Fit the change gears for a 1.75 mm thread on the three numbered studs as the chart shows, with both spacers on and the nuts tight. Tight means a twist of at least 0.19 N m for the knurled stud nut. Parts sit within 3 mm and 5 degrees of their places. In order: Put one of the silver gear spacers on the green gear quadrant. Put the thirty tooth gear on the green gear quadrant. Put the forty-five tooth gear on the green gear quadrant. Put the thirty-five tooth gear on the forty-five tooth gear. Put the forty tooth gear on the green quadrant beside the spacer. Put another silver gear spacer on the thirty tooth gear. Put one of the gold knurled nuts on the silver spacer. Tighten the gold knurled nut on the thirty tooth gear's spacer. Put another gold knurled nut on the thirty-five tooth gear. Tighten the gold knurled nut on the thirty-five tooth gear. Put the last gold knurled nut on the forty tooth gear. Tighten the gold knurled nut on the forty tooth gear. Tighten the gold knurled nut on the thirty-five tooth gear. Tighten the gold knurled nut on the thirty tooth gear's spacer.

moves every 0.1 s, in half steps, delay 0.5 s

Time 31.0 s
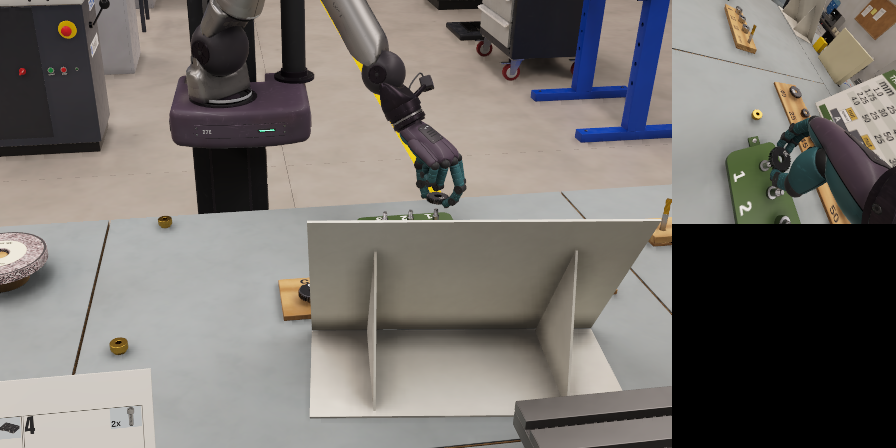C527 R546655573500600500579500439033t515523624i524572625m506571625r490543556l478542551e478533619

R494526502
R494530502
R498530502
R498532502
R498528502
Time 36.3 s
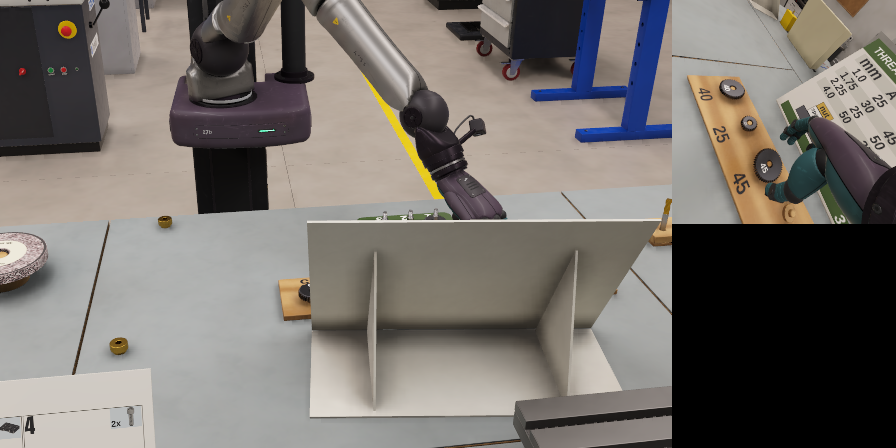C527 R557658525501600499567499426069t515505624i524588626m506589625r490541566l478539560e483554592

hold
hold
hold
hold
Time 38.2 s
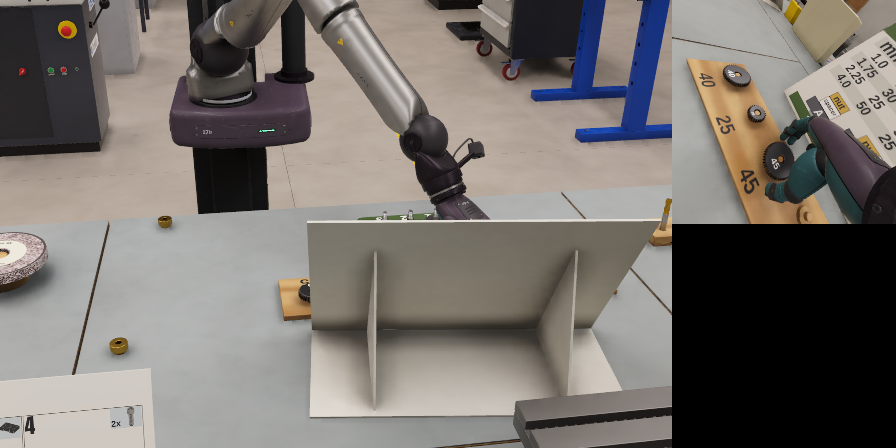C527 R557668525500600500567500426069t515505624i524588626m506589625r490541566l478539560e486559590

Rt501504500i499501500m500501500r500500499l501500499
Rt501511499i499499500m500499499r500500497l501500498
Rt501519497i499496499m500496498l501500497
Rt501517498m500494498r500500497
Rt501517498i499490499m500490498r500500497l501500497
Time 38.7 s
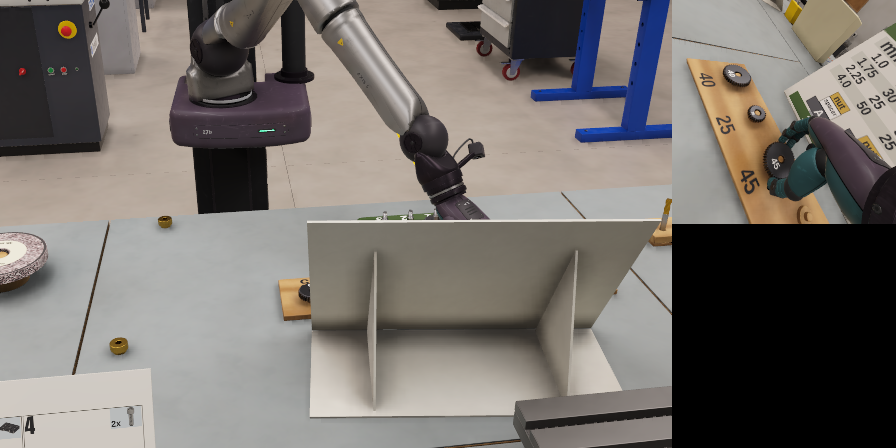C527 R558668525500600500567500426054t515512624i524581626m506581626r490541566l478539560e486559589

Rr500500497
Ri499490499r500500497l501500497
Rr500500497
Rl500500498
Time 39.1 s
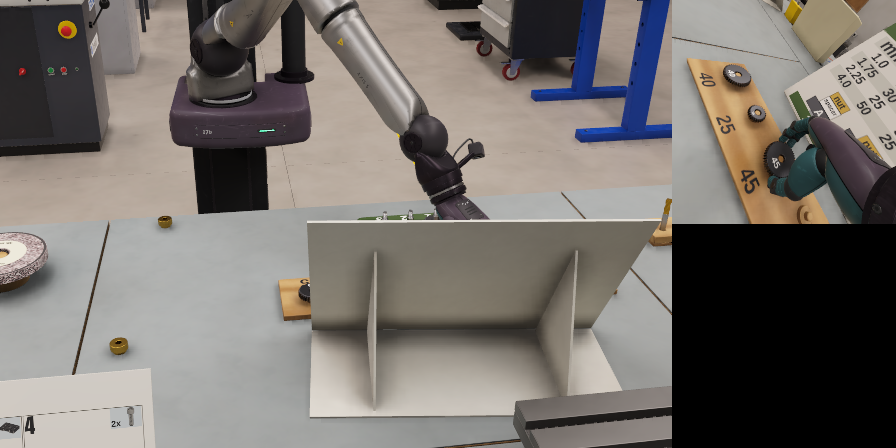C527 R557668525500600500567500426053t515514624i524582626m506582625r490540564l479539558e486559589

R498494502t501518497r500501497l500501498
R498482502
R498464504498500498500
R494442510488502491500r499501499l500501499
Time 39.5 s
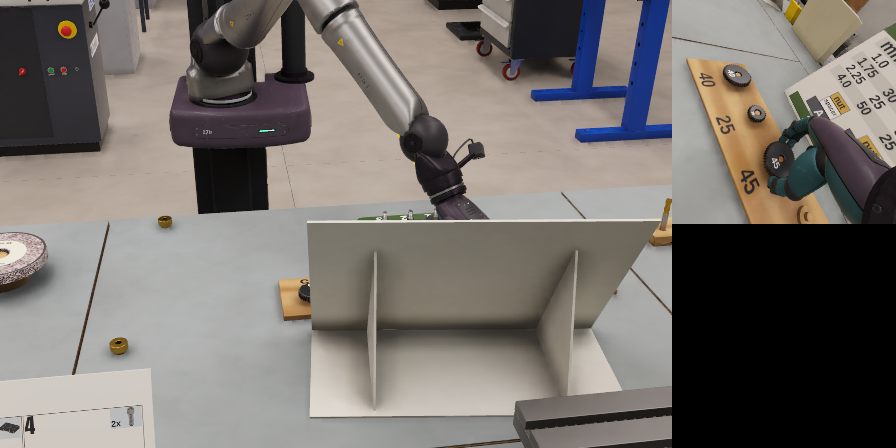C527 R558668525500600500567500426052t515514624i524581625m506581625r490540559l480539554e486560589

R487428519481504483500
R476422547471504477500
R462426574467504472500r500501499l500501499
R447440602467504470500
R436454619471504475500
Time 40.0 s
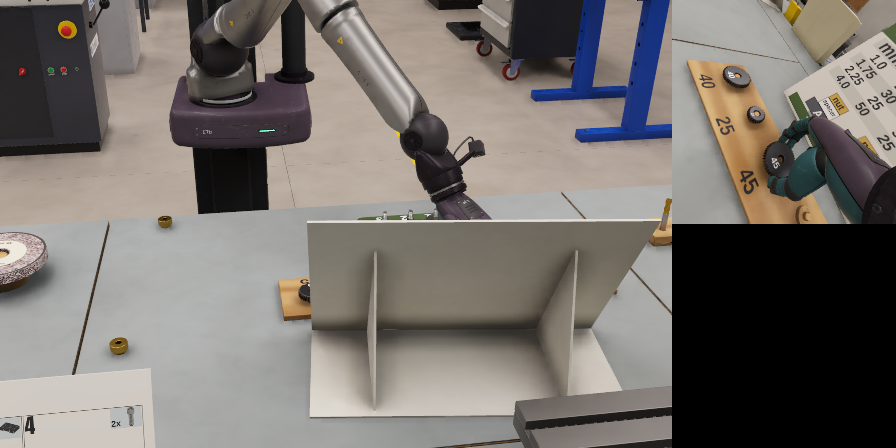C527 R558666525500600500567500426052t515514624i524581625m506581625r491541557l479540552e485559590

R430470625487504487500
R430482625504502504500
R434496623521502519500
R438506619531500527500
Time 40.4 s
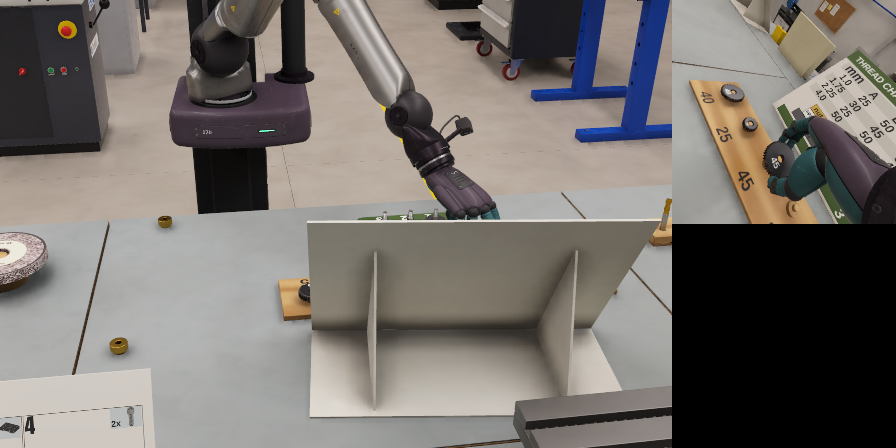C527 R555656530511599487565483426052t515514624i524581625m506581625r490542557l479541551e488548604

R449512604533500528500
R460516584529498525500
R473518557523498519500
R482518535515498515500
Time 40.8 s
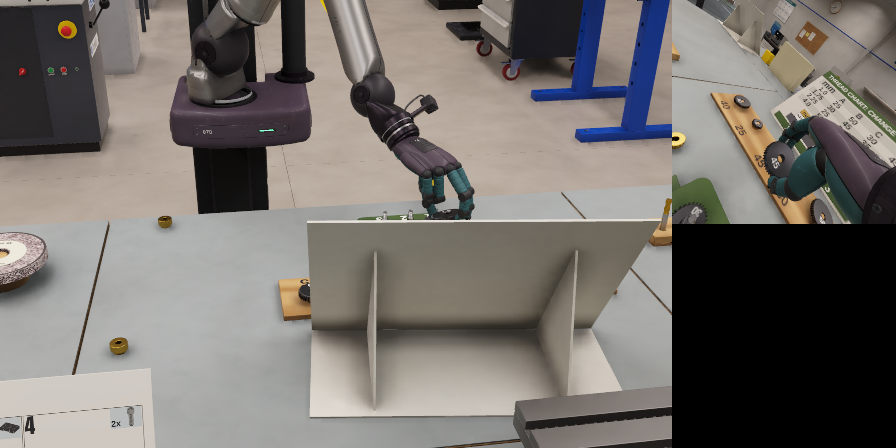C527 R546650549520595477561470427052t515514624i524581625m506581625r490542556l478541551e491539626

R491514520510500508500
R496508510t500518497m500492499r500501500
hold
hold
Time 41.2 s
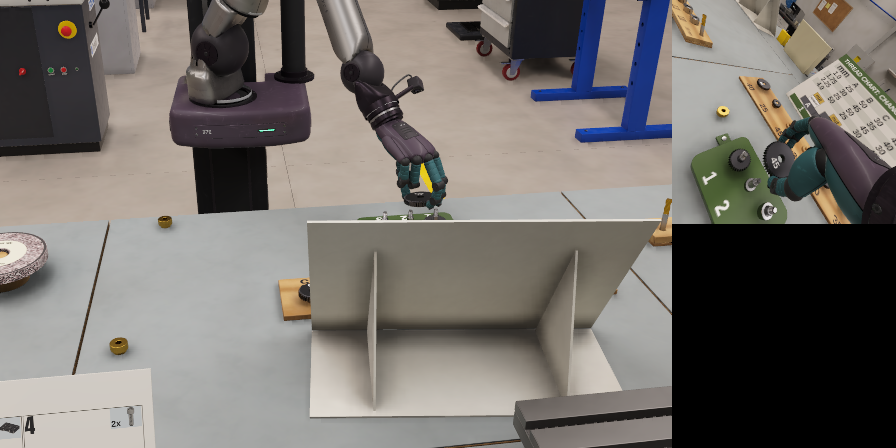C527 R537651566507599492564490424052t515514624i524581625m506581625r490542556l478541551e483532632

hold
R496510502502506500500
R494520504502512500500
R494528504500512500500
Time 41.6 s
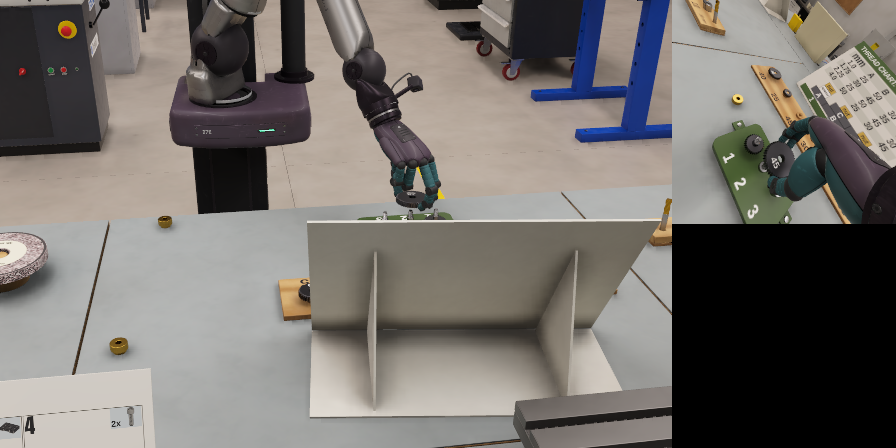C527 R535654571500600499564499423052t515514624i524581625m506581625r490542556l478541551e481531631

R496530502
R498530502
R498532500
R498530500
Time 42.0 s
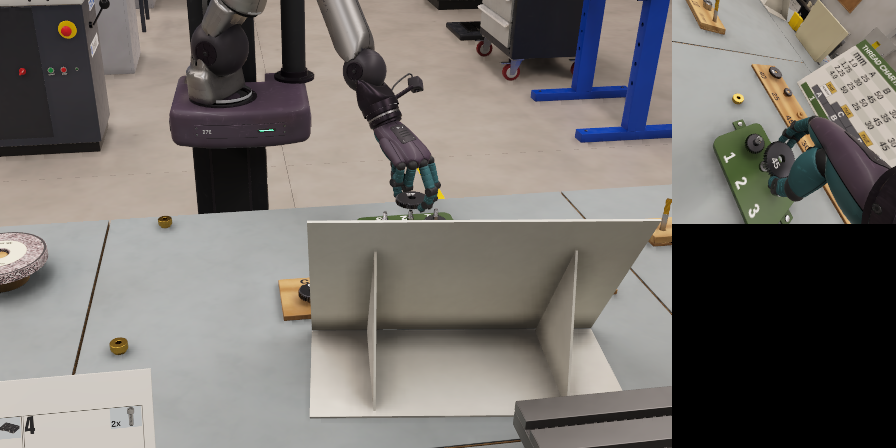C527 R535655571500600500564500423052t514514624i524581625m506581625r490543556l478541551e482532631

R498528500
R496526502
R496522502
R496514502
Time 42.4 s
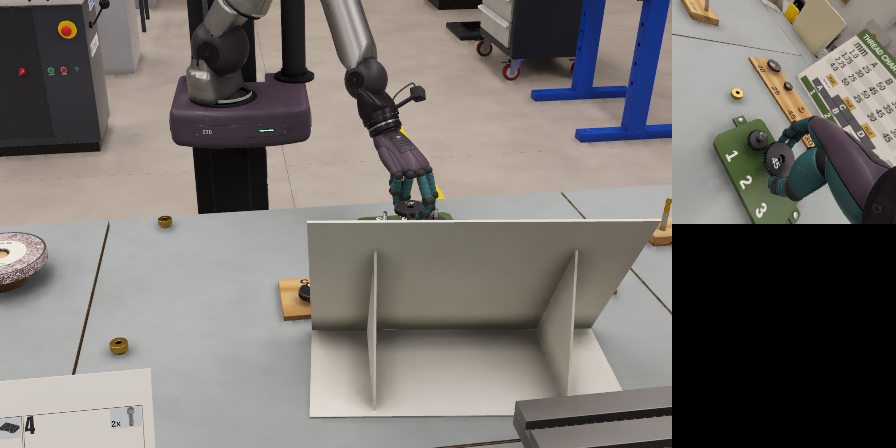C527 R534660571500600500560500420052t514514624i524581625m506581625r490543556l478541551e487535632

hold
hold
hold
R498500502t501509499i499495500m500495499
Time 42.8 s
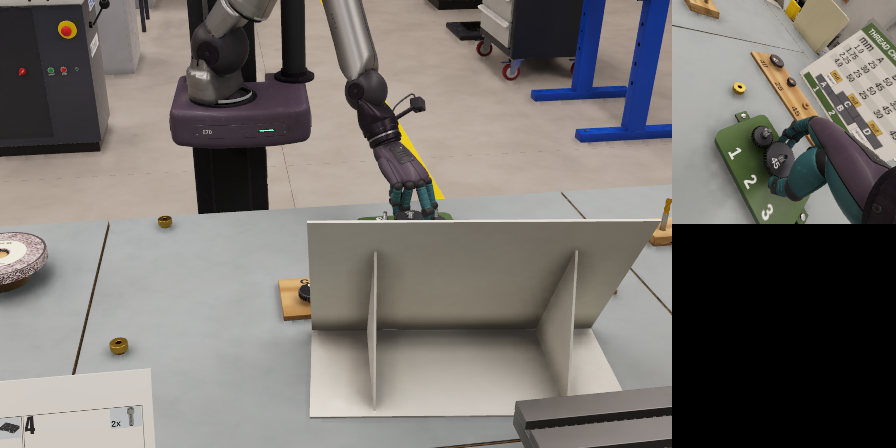C527 R534665571500600500560500420052t514514624i524581625m506581625r490543556l478541551e491538630

Rt500499500i500499500m500499500
Rt500498500i500502500m500502500
Rt500496500i500504500m500504500
Rt500494500i500506500m500506500r500499502l500499501
Rm500505500r500500504l500498505
Ri500501500m500502500r500499503
Rr500498506
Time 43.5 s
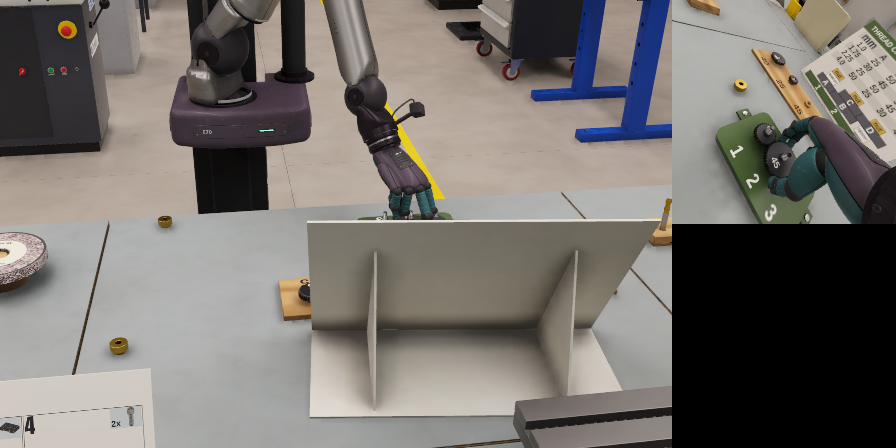C527 R534667571500600500560500420054t515513624i524582625m506582625r490543556l478541551e493539630

Rt501500500r500498505
Rr500500503l501500502
Rr500500502
Rr500500502
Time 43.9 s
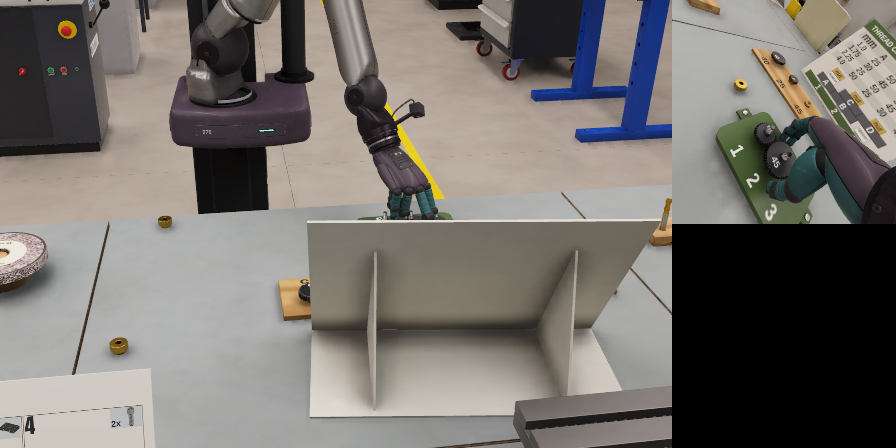C527 R534667571500600500560500420065t514507624i524588625m506587625r490542559l478540553e493539630

Rl500500502
hold
R498496500l500500502
R498484500
R498466500
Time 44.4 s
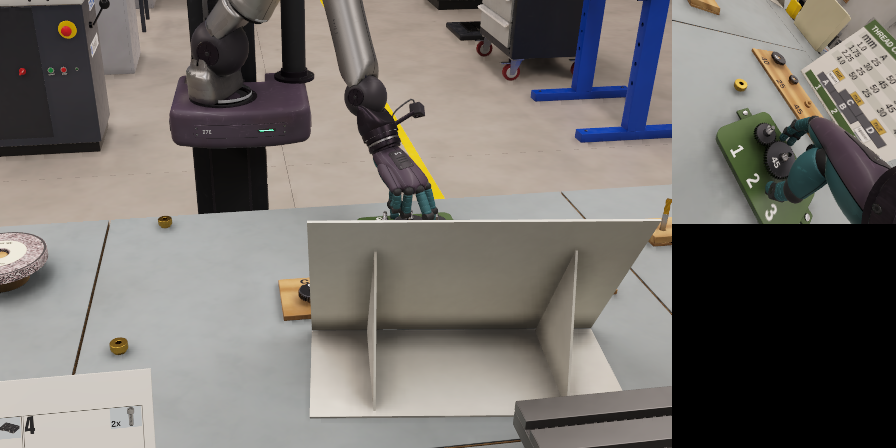C527 R534667571500600500560500420065t515507624i524587625m506587625r490541565l479539557e493539630

R494440498496500498500
R486422491490502494500t500505500i500496500m500495500
R469420471481506487500t500506500i499498500m500498500
R451434446473510481500t500504500i500496500m500496500e482484535
R430456423467516478500t500506500i499497500m500497500
R420474408467518478500t499500500i500500499m500499500
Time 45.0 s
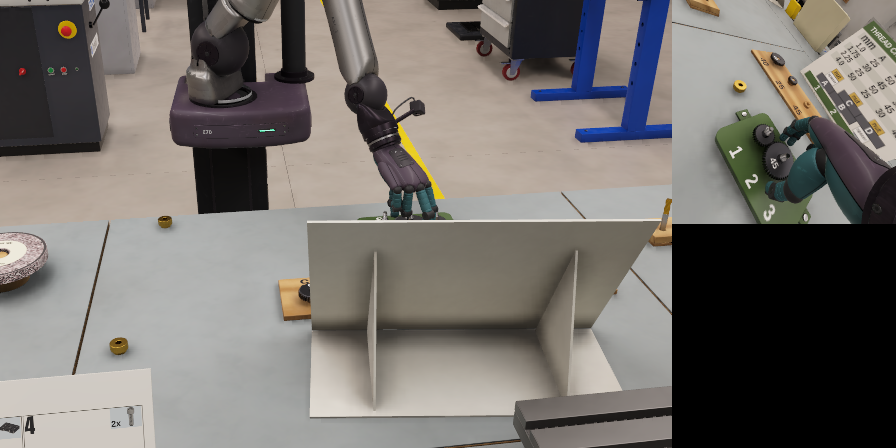C527 R534665571500600500560500420065t515507624i524587625m506587625r490541566l479539559e491538630

R415486400471520483500t500499500i500499500
R413494394477520487500i500501500
R411498392486520491500
R413498390494520496500
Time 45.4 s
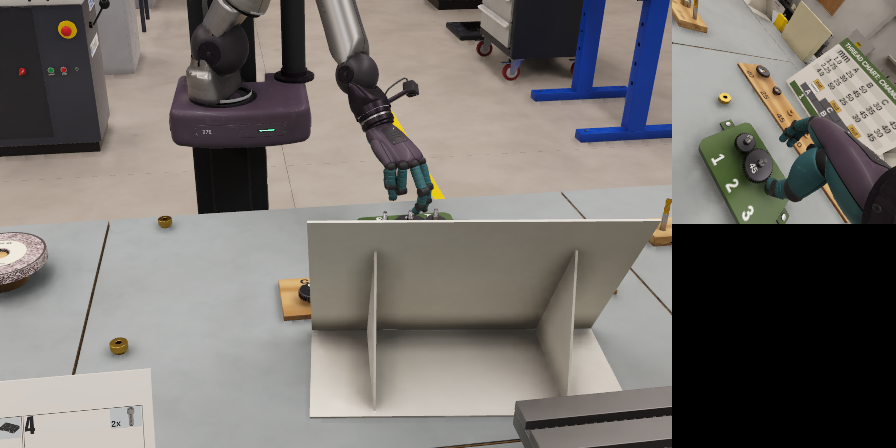C527 R531653567506599491557490419058t515511624i524584625m506584625r490541566l479539559e485533636

R415500388508518502500m500499500
R417502390518518507500
R421506396525516511500e426498408
R428510404529514513500e412500406
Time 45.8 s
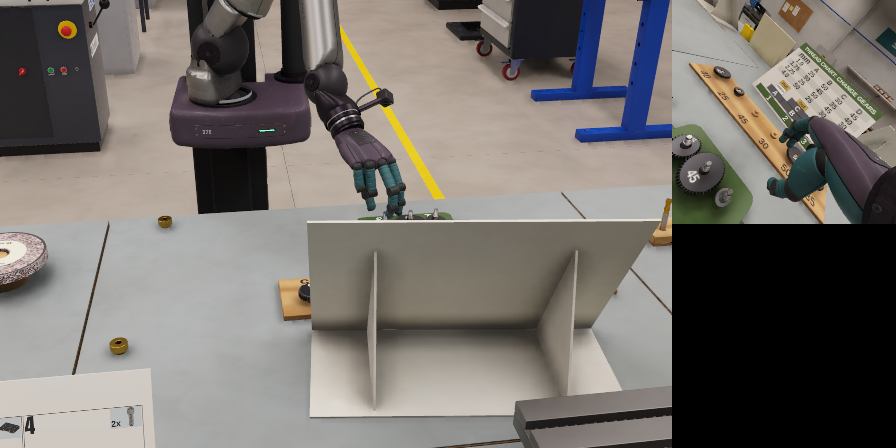C527 R519650551514596475547471417056t515512624i524582625m506583625r490541566l479539559e488535633

R438518417529510513500e395506401
R447528431529508511500e377514394
R459532446524506509500e378522404
R472526465518504507500e401524425
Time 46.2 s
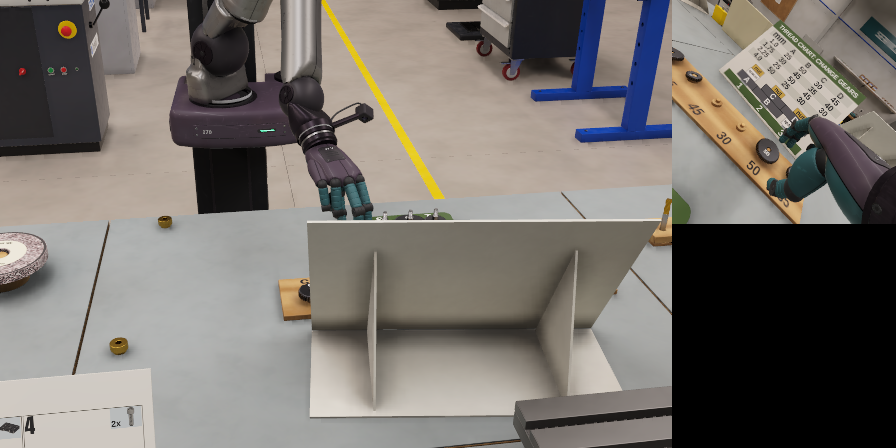C527 R506651533511596475538472412056t515511624i523583625m506583625r490541566l479539559e484537619

R485520481512502505500
R494512494
hold
hold
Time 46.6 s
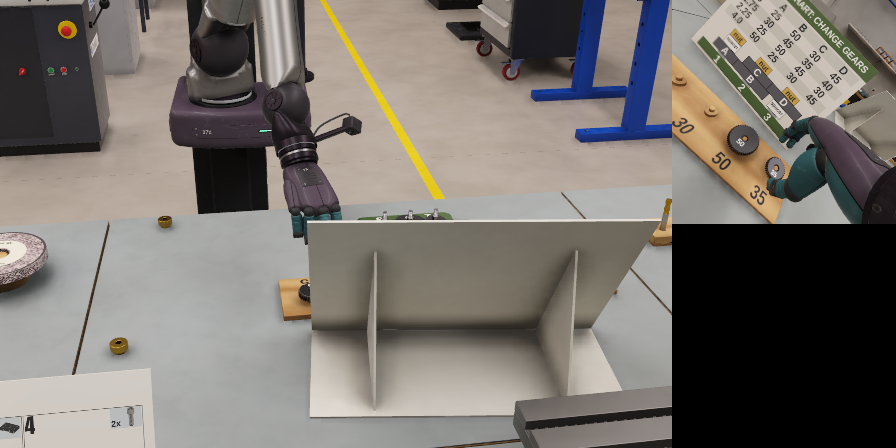C527 R496654520503600491534490406056t515511624i523583625m506582625r490541566l479539559e469537604

hold
hold
hold
hold
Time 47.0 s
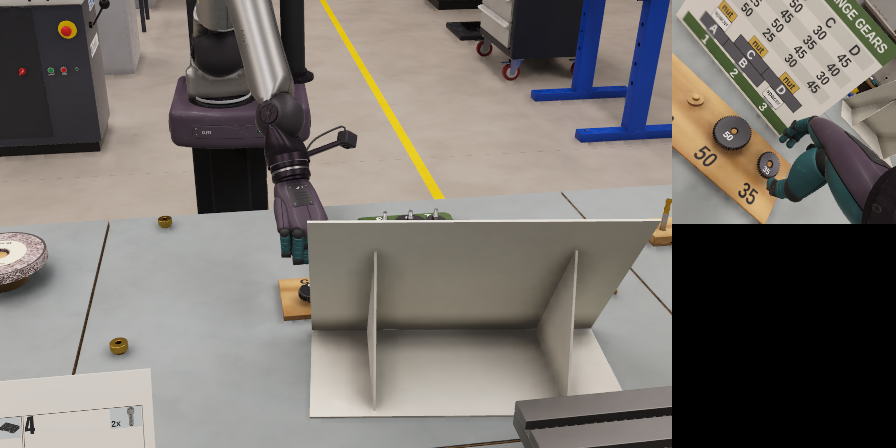C527 R492658516500600499532500405056t515511624i523583625m506582625r490541566l479539559e456540594

hold
R498518502
R496536502
R496544502
R496540502
R498530502
R498524502
hold
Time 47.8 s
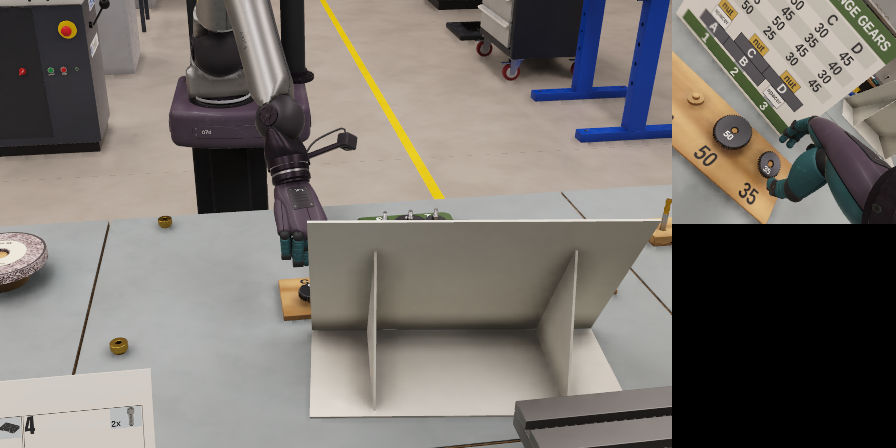C527 R492659515500600500532500405056t515511624i523583625m506582625r490541566l479539559e456541593

hold
hold
R498500502
hold
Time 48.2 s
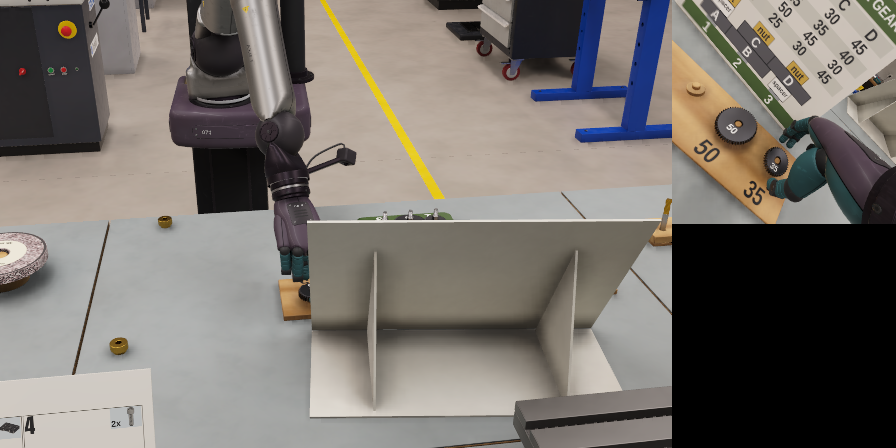C527 R492666516500600500533500405056t515511624i523583625m506582625r490541566l479539559e463544591

hold
Rt500512500i500488500m500488500
hold
Rt500507500i500492500m500493500
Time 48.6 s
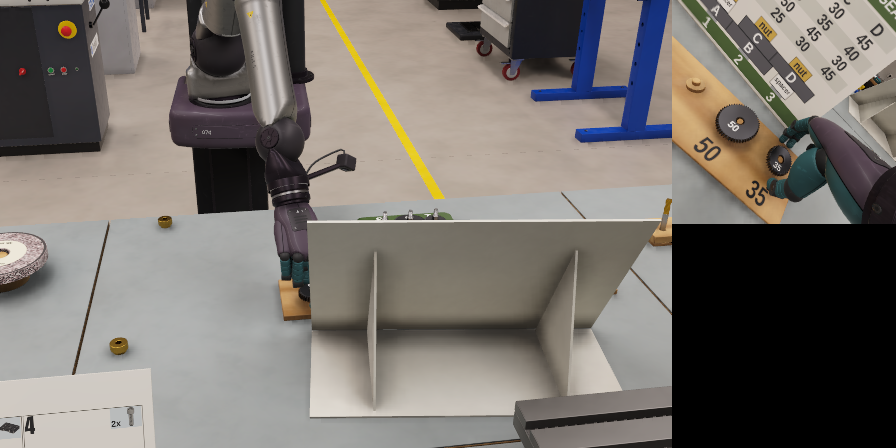C527 R492668515500600500533500405056t515511624i523583625m506582625r490541566l479539559e465545591

Rt500504499i500500499m500500499
Rt501511498i499498499m500497498r500500497l500500498
Rt501517497i499495499m500494498
Rt501515497i499493499m500493498l501500497
Rt501516497i499491499m500491498r500500497
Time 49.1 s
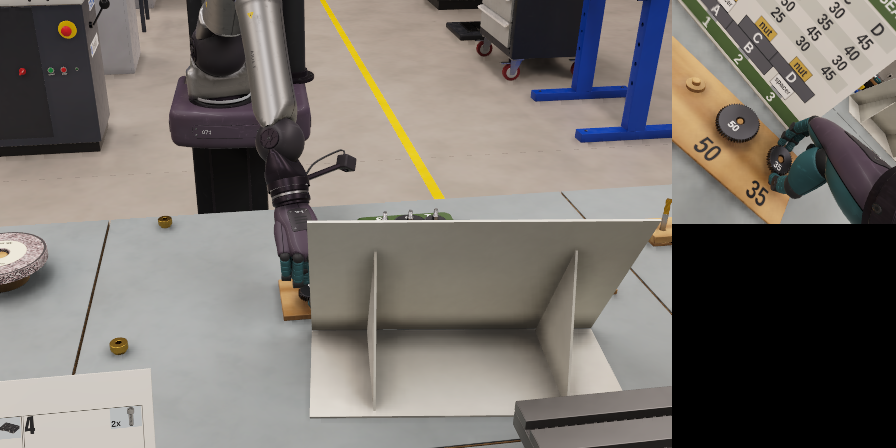C527 R492668515500600500533500405041t515518625i524574626m506574626r490541566l479539559e465545591

Rt501516497l501501498
Rm500491498r500500497l500500498
Rr500500497l500500498
hold
R498496502r499501497l500501498
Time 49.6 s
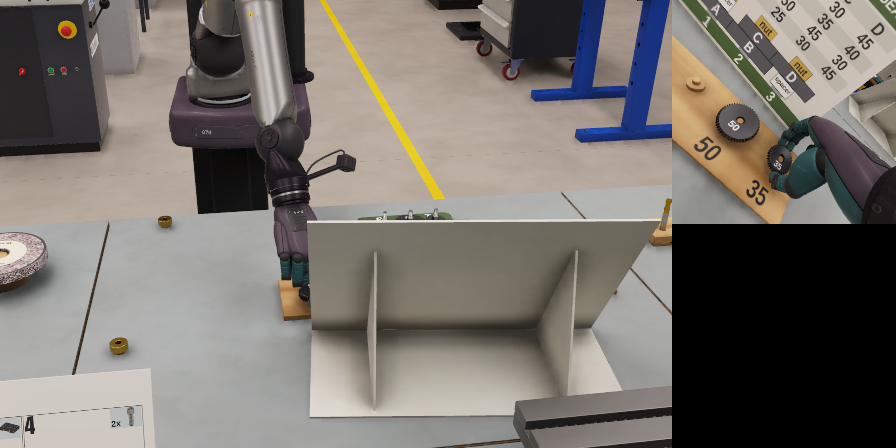C527 R492668516500600500532500405040t515520624i523575625m506574625r490541563l479539557e465545591

R498484502
R500466504
R504444510490498496500r500501499l500501498
R509428522478496491500
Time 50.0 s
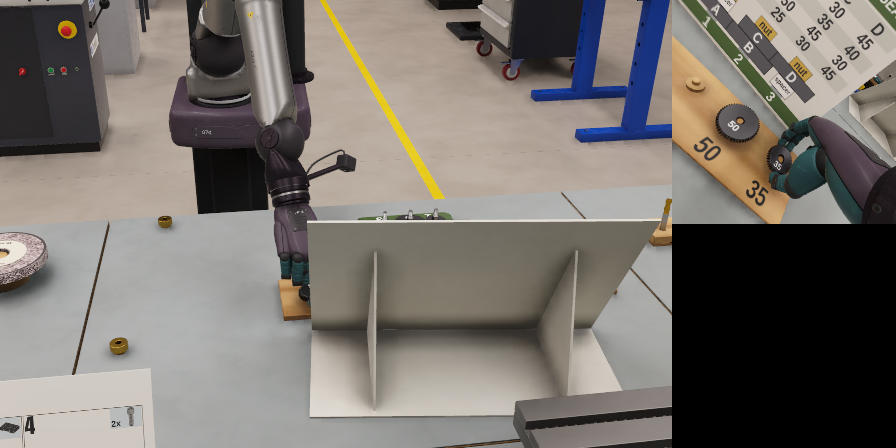C527 R492668515500600500533500405039t515520624i523574625m506574625r491540559l479540554e465545591

R526420545469490488500e595462605
R543422568463486486500t500517497r500501499
R558438587463482484500
R567456599465478484500
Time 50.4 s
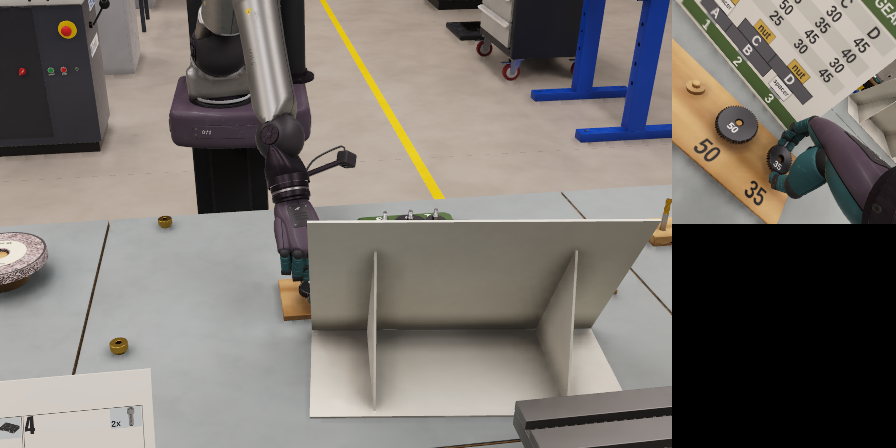C527 R492666516500600500533500405039t516520624i523575625m506574625r490541557l478541553e463544591

R573476608475474487500
R577488610484472491500
R579494612494472498500
R581498610504470502500
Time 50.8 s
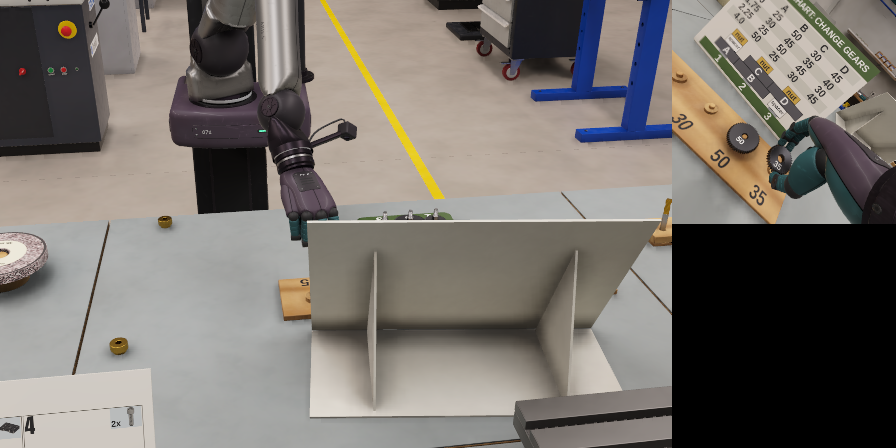C527 R497654522507599484537483409039t515520624i523574625m506574625r490542556l478541551e474538605

R581498610512470509500
R581498606521468515500
R579502602525470521500
R576506594527472523500
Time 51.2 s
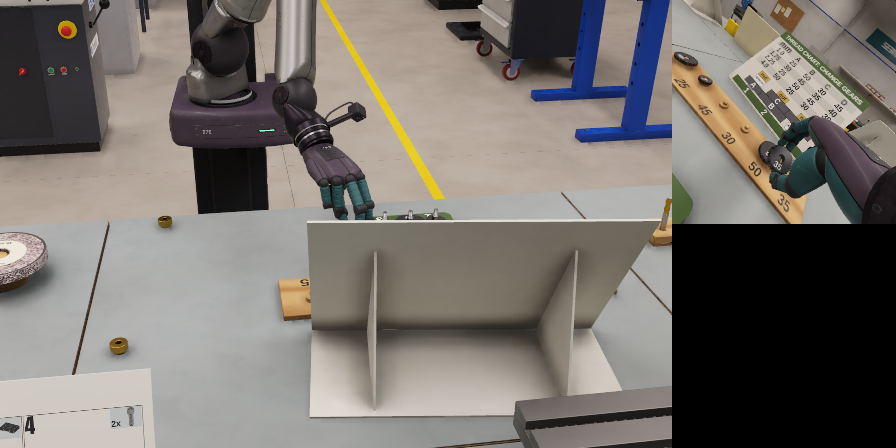C527 R510650538516595473547468418039t515520624i523574625m506574625r490543556l478541551e484536620

R564510579525476523500
R551512563521480521500
R534514542515486517500
R521514527512490511500
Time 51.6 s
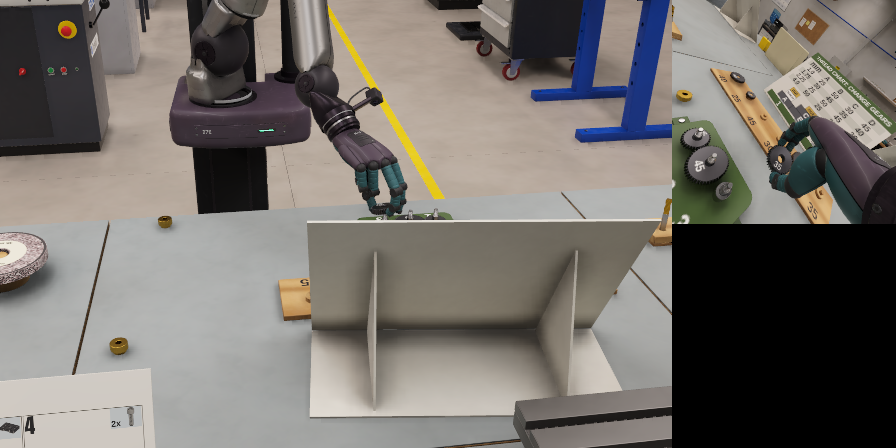C527 R523650556515597482562476425039t515520624i523574625m506574625r490543556l478541551e483533628

R509512516
R504508508504498502500
hold
hold
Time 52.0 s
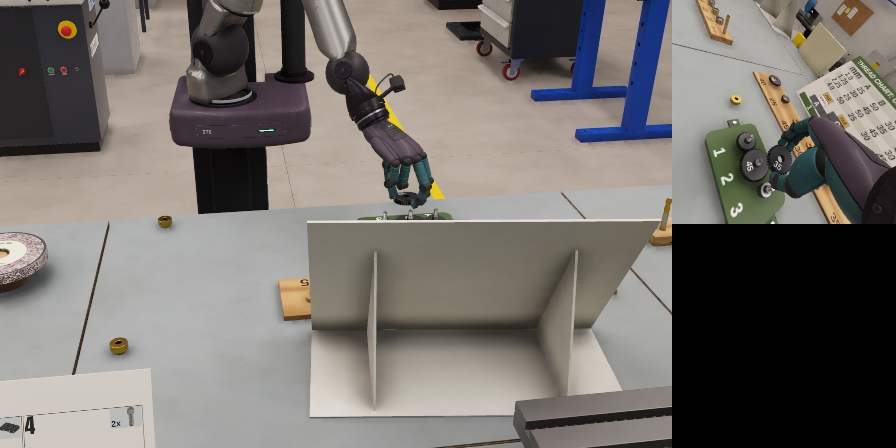C527 R533652568504600496573494432039t515520624i523574625m506574625r490543556l478541551e477530627

hold
Rt502517497
hold
hold
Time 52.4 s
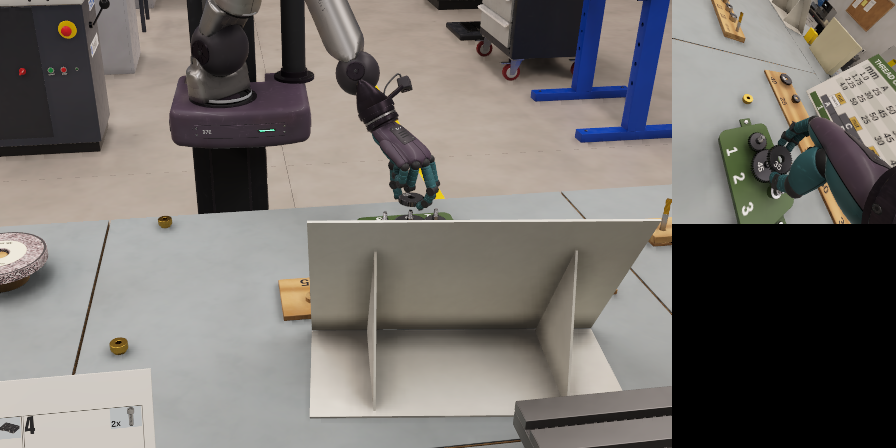C527 R535654571500600500575500434039t515520624i523574625m506574625r490543556l478541551e475531622

R498506502
R496514502
R496522504
R496528502
R498530502
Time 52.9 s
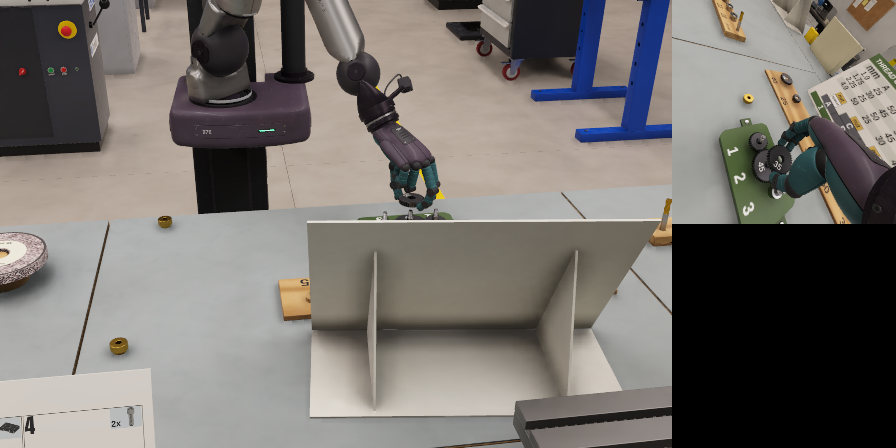C527 R535655571500600500575500434039t515520625i523575625m506574625r490543556l478541551e475531622

R498528502
R498526502
R496522502
R498516502
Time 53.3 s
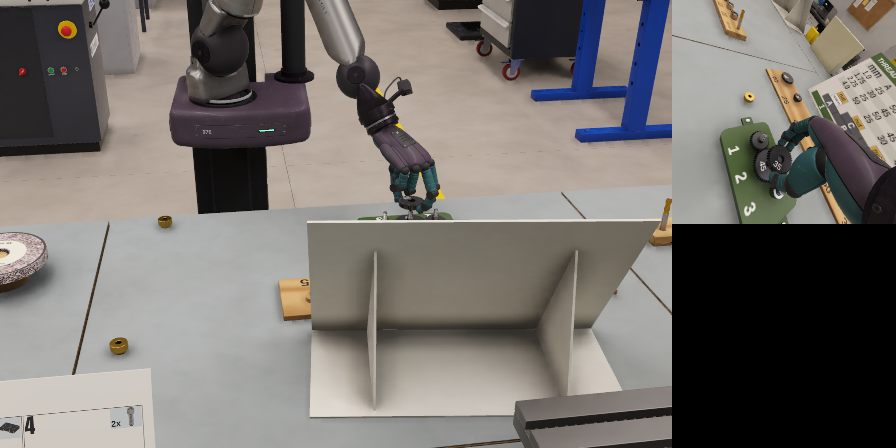C527 R535657571500600500575500434039t515520625i523575625m506574625r490543556l478541551e477532622

hold
hold
R498500502
hold
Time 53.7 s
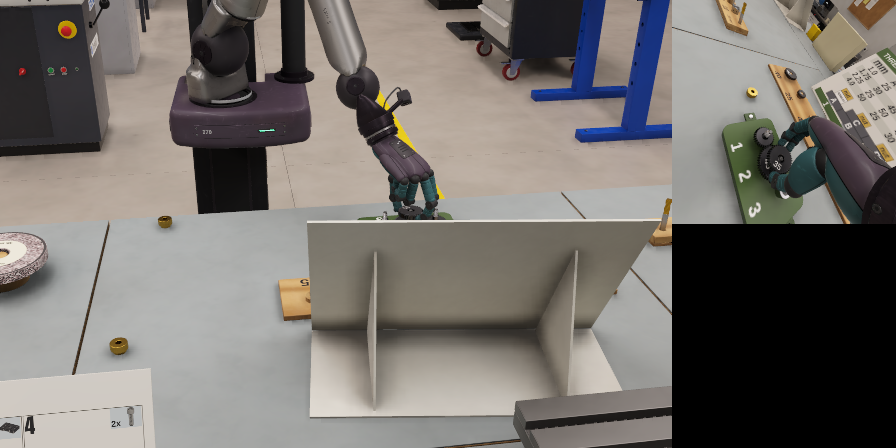C527 R534661571500600500575500434039t515520625i523575625m506574625r490543556l478541551e482534622

hold
Rt500509498i500496499m500496499
Rt500501500i500499500m500499500
Rt500498500i500502500m500502500
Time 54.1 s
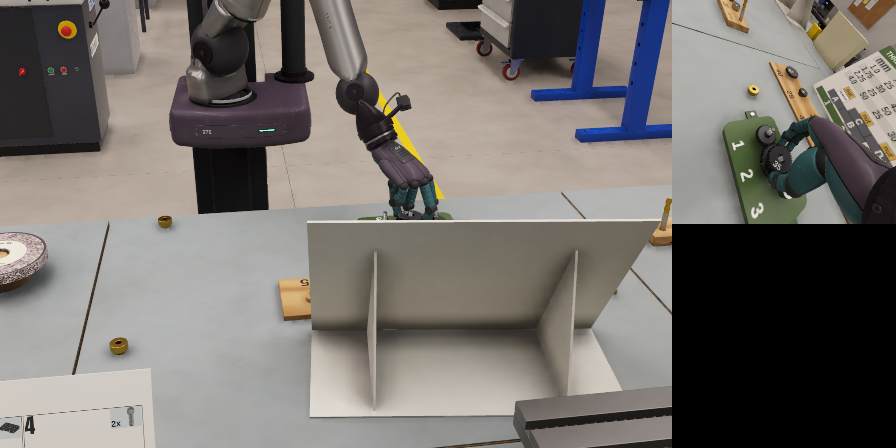C527 R534663571500600500575500434039t516520625i523575625m506574625r490543556l478541551e484536622

Rt500496500i500504500m500504500
Rt500494500i500507500m500507500r500499502l500499501
Rt500494500i500505500m500507500r500497503l501497503
Rt500497500i500502500r500498506l501498505
Rm500501500r500499504
Rt500501500r500500503
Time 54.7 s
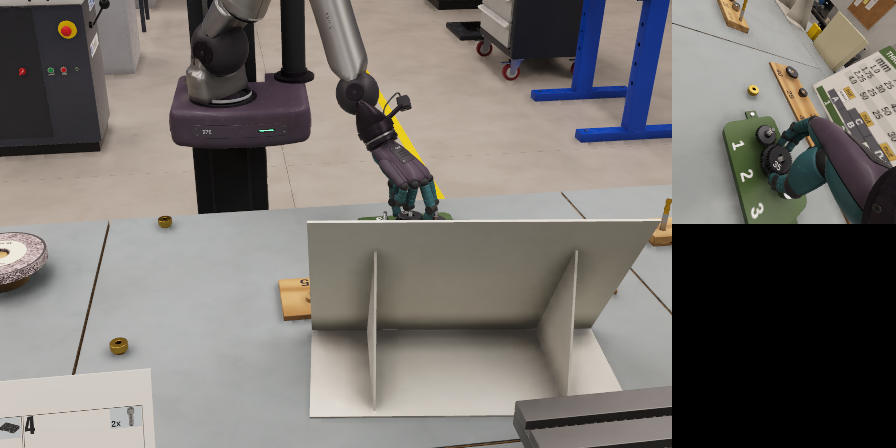C527 R534663571500600500575500434043t515518625i524576625m506575625r490543556l478541551e484536622

Rr500500502l500501503
Rr500500502
Rr500500502l500500503
Rr500500502
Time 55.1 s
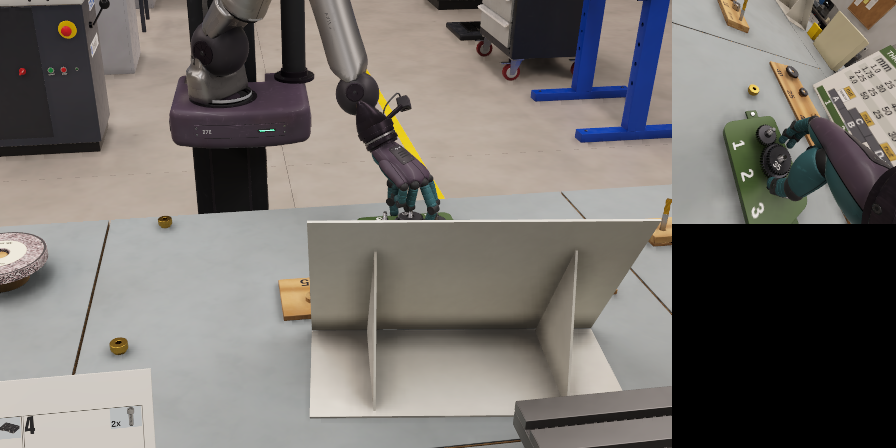C527 R534664571500600500575500434054t515512625i524581625m506582625r490540560l479539555e484536622

Rr500500502
R498496502r500500502
R498482502
R500464500t500495500i500505500m500504500
R510442494492500494500
R525430485487498485500i500504500e488480543
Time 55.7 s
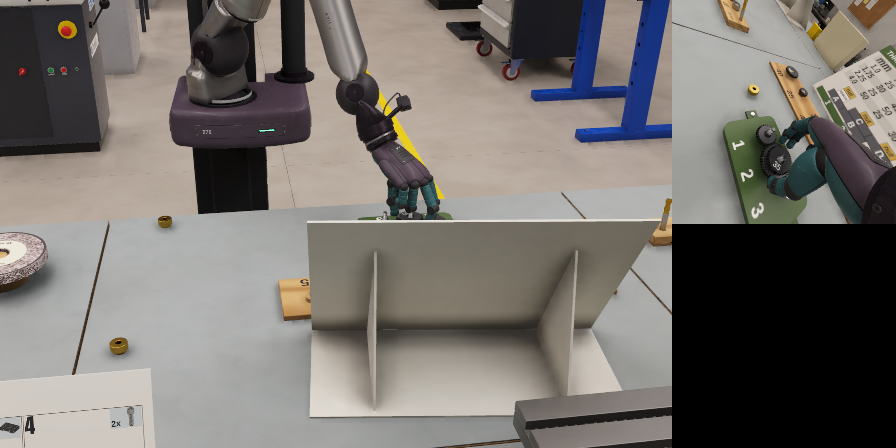C527 R534664571500600500575500434053t515513625i524581625m506581625r490540565l479539559e484536622

R555436471477496475500e527500553
R582450454474496467500
R605470439470496465500
R615484431472496467500
R622492428477496475500
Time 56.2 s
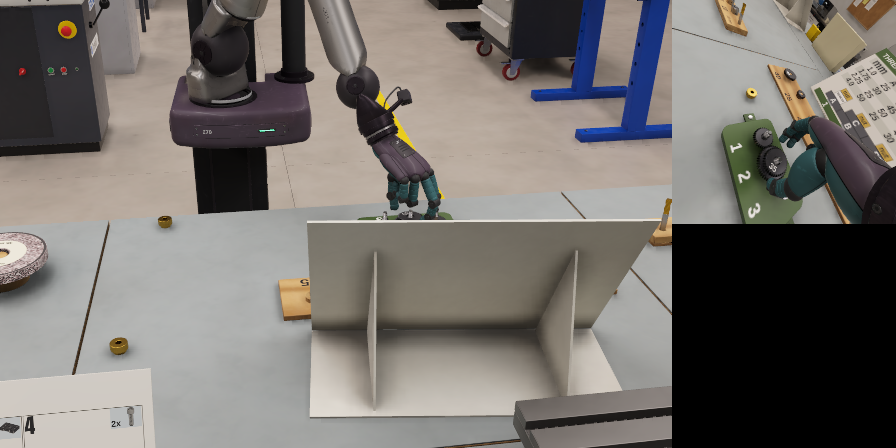C527 R535659571501600499575499434059t515510625i524584625m506584625r490540566l479539559e481533623

R624496426485496483500
R626498426492496490500
R626500426498496496500
R615502433504496504500e520554423
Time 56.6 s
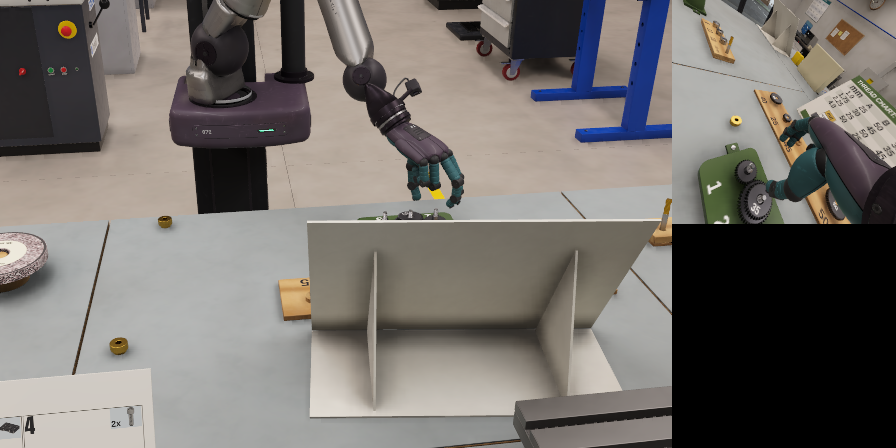C527 R547651564516598487575480437062t515508625i524585625m506585625r490540566l479539559e487535629

R601502441508498510500
R591502446511498515500
R583502446513500519500e455568350
R579502442517500523500e461594352
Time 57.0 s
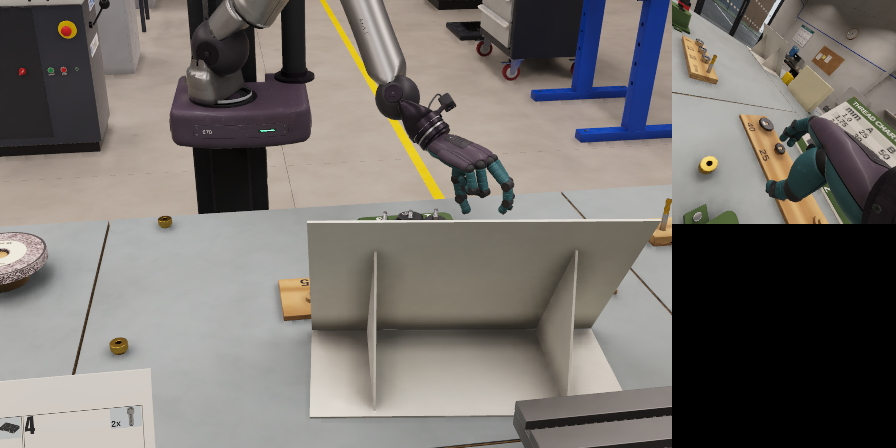C527 R567650552527594478573465441062t515508625i524585625m506585625r490540566l479539559e499545626

R575504444519500525500e488620379
R564516453521500525500e514634417
R550528464521500523500
R529532475517500519500
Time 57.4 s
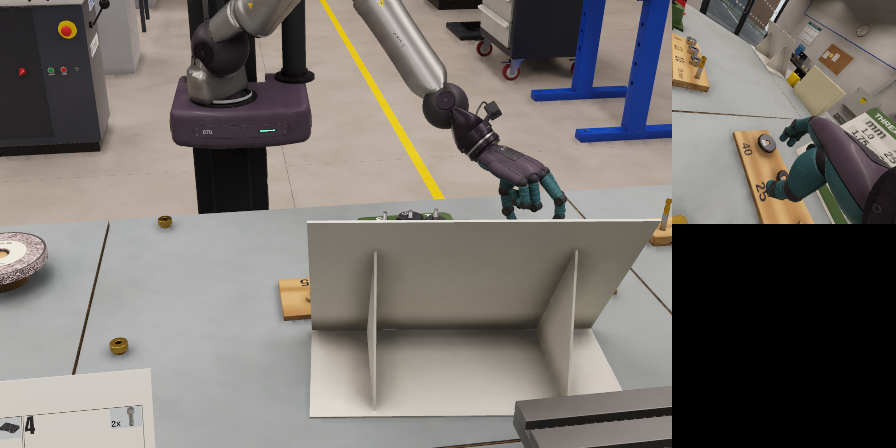C527 R585652543523596482576471442062t515508625i524585625m506585625r490540566l479539559e500553611

R515528487511500513500
R504518496
R500510500502500504500
hold
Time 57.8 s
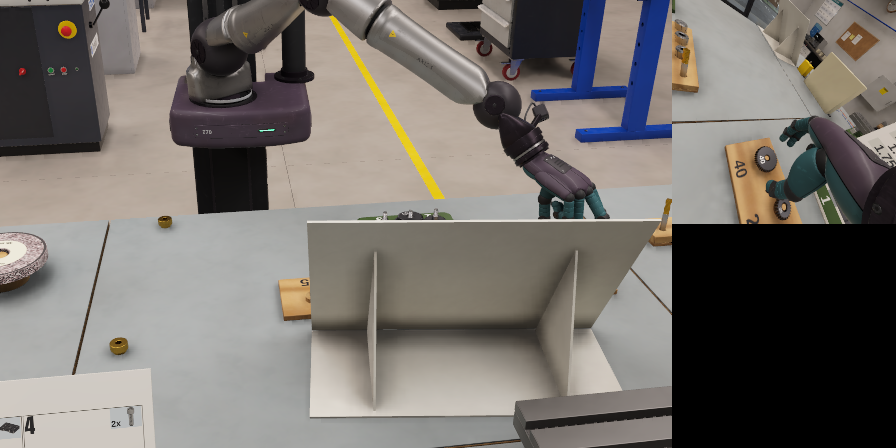C527 R597653535510599492579487440062t515508625i524585625m506585625r490540566l479539559e496569591

hold
hold
hold
hold
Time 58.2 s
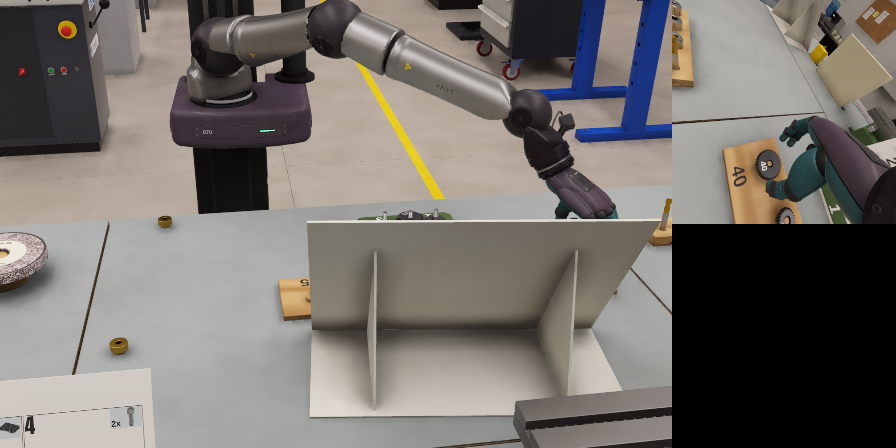C527 R601658532501600500580499440062t515508625i524585625m506585625r490540566l479539559e501584588

hold
hold
hold
hold
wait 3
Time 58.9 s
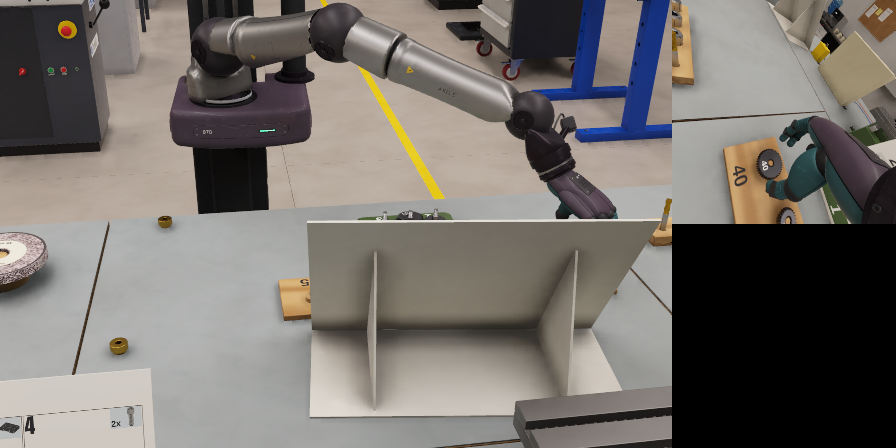C527 R601659532500600500580500440062t515508625i524585625m506585625r490540566l479539559e502585588

R496516502
R498534502
R498542502
R498536502500500498500
R498528502
R496522502
R496514502
R498506502
hold
